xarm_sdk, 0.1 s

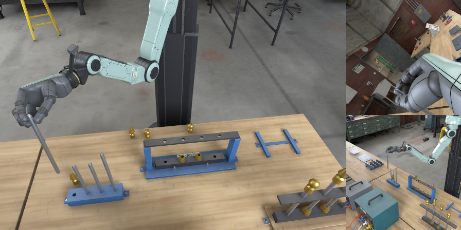R 772 -265 434, 95 29 -8, 29 -96 -2, 7, tips 19 40 149, 30 66 150, 8 68 150, -14 52 68. Camera 1143 149 881, -69 -9 -72, -13 99 1
arm.set_servo_cartesian([772.5, -264.8, 433.5, -167.9, -85.1, 5.1])
arm.set_gripper_position(53)
arm.move_thumb(18.6, 40.4, 148.7)
arm.move_index(30.3, 65.7, 150.4)
arm.move_middle(7.7, 67.7, 149.5)
arm.move_ring(-14.1, 51.6, 68.0)

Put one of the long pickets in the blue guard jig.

arm.set_servo_cartesian([766.6, -254.6, 486.4, -166.8, -85.0, 2.4])
arm.set_gripper_position(0)
arm.move_thumb(20.7, 50.5, 145.9)
arm.move_index(29.2, 59.5, 148.2)
arm.move_middle(8.2, 63.8, 147.4)
arm.move_ring(-14.1, 51.7, 68.0)
